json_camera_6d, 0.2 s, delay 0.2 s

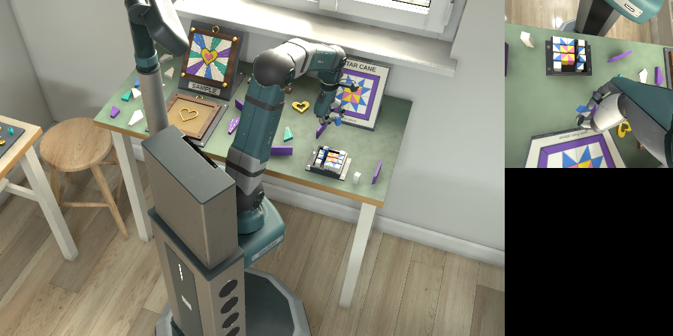R 270 -164 1800, 55 33 76, -72 65 24, 1, tips 20 34 123, 19 59 108, 6 40 64. Base. Camera 2108, 0 -66 -75
{"arm": {"position": [0.270, -0.164, 1.800], "rotation": [0.416, 0.684, -0.599, -0.722, 0.649, 0.240], "gripper": 0.001, "thumb": [0.020, 0.034, 0.123], "index": [0.019, 0.059, 0.108], "middle": [0.006, 0.040, 0.064]}, "base": [0.000, 0.000, 0.000]}

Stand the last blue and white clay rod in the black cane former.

{"arm": {"position": [0.227, -0.114, 1.758], "rotation": [-0.230, 0.735, -0.638, -0.776, 0.258, 0.576], "gripper": 0.000, "thumb": [0.020, 0.038, 0.122], "index": [0.019, 0.057, 0.107], "middle": [0.006, 0.041, 0.064]}, "base": [0.000, 0.000, 0.000]}
